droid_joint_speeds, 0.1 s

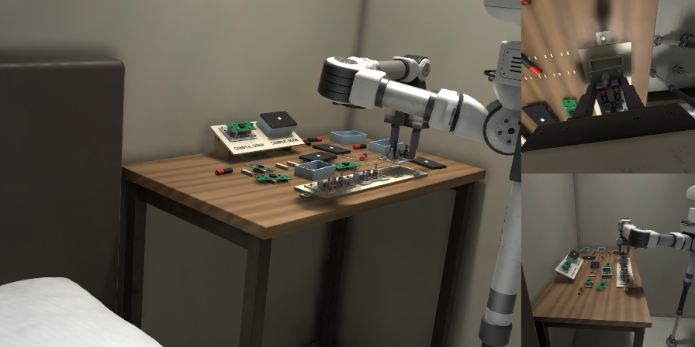R joints -33 98 85 120 81 91 -4, 605 -193 64, -1 1 -100, -100 -10 1, 45. Torso joints 528. Base. Camera -402 1391 480, 67 -70 -27, -70 -71 9

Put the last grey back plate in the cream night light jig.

[0.00, -0.10, 0.07, -0.03, 0.07, -0.07, 0.27, 0.65, 0.000, 0.000, 0.000, 0.00]
